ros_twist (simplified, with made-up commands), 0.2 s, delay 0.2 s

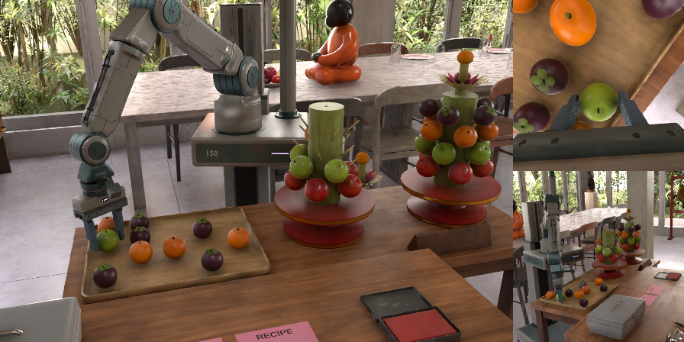R 536 -257 33, 4 5 -100, 80 -60 0, 58. Base. Camera 1507 182 590, -93 -8 -37, -8 100 -2

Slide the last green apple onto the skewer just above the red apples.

twist: {linear: {x: 0.001, y: 0.000, z: 0.054}, angular: {x: 0.00, y: 0.00, z: 0.00}}
gripper: {position: 0.047}
cmd_vel: {linear: {x: 0.000, y: 0.000}, angular: {z: 0.00}}
